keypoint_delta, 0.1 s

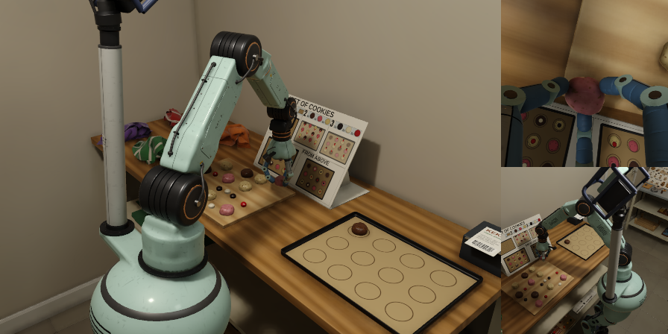R 85 730 1378, 0 100 0, -45 0 89, 38, tips 0 -27 146, 23 13 145, -24 14 145. Base. Camera 797, -1 44 90, 100 2 0

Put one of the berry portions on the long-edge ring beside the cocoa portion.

R538490460492500513506500487t500506498i492496497m508495497 B500500500
